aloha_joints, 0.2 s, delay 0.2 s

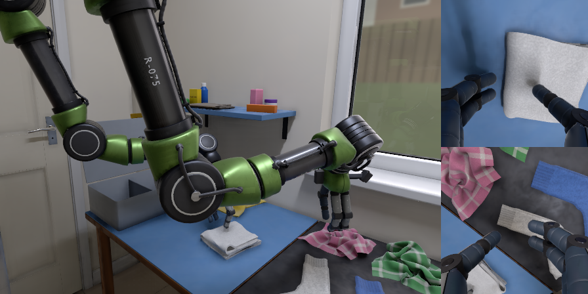R joints 30 9 97 41 -89 109, 526 -390 147, 9 0 -100, -70 -71 -7, 35, tips 0 -26 146, 12 26 147, -12 25 147. L joints -26 13 75 42 -78 101, 482 -66 50, -1 -5 -100, -17 -98 5, 46, tips 0 32 146, 12 -31 147, -12 -31 147. Torso joints 713. Base. Camera -126 -588 467, 74 64 -22, 65 -76 1
[-0.461, 0.227, 1.316, 0.730, -1.356, 1.762, 0.37, 0.000, 0.032, 0.146, 0.012, -0.031, 0.147, -0.012, -0.031, 0.147, 0.530, 0.150, 1.695, 0.719, -1.555, 1.901, 0.27, 0.000, -0.026, 0.146, 0.012, 0.026, 0.147, -0.012, 0.025, 0.147, 0.713, 0.000, 0.000, 0.000]

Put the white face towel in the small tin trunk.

[-0.448, 0.230, 1.269, 0.767, -1.328, 1.716, 0.37, 0.000, 0.032, 0.146, 0.012, -0.031, 0.147, -0.012, -0.032, 0.147, 0.530, 0.150, 1.695, 0.719, -1.555, 1.901, 0.28, 0.000, -0.027, 0.146, 0.012, 0.026, 0.147, -0.012, 0.025, 0.147, 0.713, 0.000, 0.000, 0.000]
